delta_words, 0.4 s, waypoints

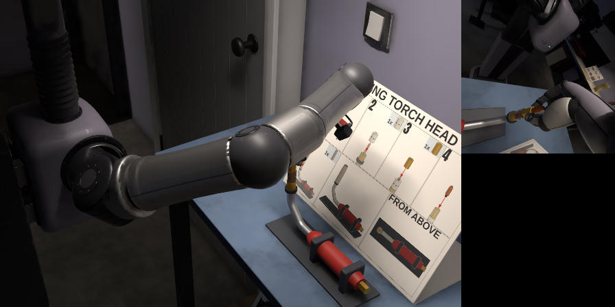R 115 718 982, 1 100 0, -97 1 26, 3, tips 13 29 104, 13 51 105, 6 37 57, -8 34 50. Base. Camera 894, 0 58 81, 100 1 0

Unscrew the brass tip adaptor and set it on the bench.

R left 1 away 1 ccw 64 close 3t500506498i501493498m500500498r500501497 B500500500
